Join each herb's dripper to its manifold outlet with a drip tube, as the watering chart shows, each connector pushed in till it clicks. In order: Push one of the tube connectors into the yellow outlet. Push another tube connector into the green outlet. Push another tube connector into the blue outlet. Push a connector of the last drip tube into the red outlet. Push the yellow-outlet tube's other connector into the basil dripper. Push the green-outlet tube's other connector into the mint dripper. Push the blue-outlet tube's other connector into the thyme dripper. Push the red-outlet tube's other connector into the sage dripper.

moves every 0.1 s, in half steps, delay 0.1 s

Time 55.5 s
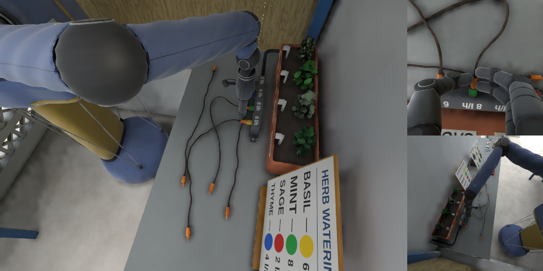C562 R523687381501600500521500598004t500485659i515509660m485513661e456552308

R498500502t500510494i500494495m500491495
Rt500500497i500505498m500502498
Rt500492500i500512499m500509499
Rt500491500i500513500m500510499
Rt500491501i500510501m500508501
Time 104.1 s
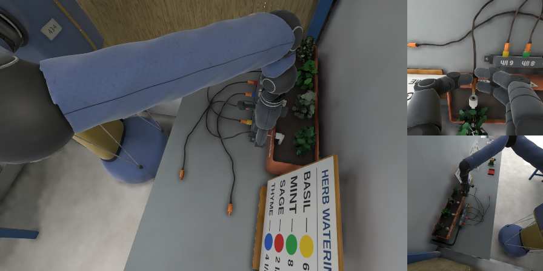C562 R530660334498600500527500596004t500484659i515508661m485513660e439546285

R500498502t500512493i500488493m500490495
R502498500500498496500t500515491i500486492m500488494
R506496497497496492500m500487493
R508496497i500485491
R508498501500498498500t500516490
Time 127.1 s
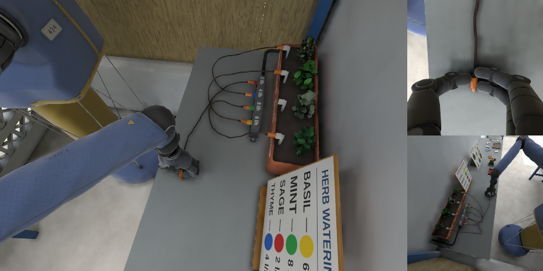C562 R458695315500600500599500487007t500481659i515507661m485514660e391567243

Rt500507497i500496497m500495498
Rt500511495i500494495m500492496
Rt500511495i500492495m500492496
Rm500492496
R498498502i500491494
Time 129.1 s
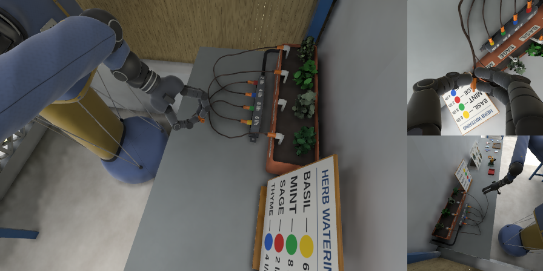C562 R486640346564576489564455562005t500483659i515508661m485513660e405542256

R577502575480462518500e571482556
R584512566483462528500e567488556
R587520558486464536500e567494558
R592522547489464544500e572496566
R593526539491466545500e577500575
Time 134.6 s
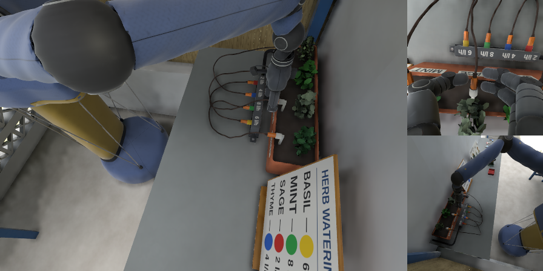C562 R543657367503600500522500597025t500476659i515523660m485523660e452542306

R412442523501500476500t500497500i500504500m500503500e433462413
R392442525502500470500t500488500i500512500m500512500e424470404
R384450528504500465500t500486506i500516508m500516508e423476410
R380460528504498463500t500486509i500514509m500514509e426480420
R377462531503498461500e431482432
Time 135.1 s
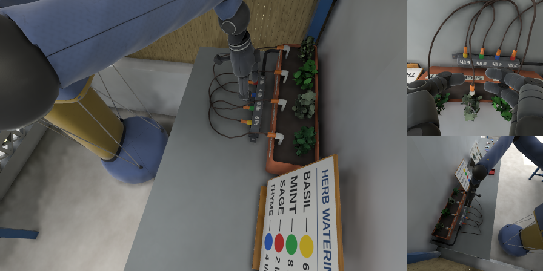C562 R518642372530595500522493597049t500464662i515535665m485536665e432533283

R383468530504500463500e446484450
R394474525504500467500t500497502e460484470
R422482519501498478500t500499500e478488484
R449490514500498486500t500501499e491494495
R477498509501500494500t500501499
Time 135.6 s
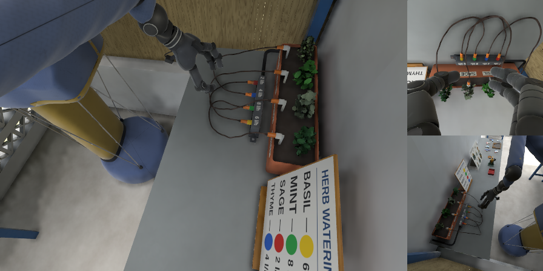C562 R492634379557582503517485597061t500457669i515541669m485541669e423529276

hold
R498500502
hold
hold
hold
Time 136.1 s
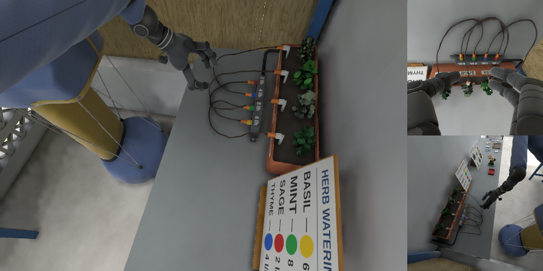C562 R490634379558581503517484597060t500458668i515541669m485541669e423529276

hold
hold
hold
hold
hold
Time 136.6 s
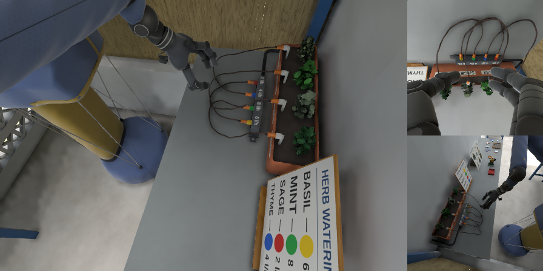C562 R490634379558581503517484597060t500458668i515541669m485541669e423529276

done
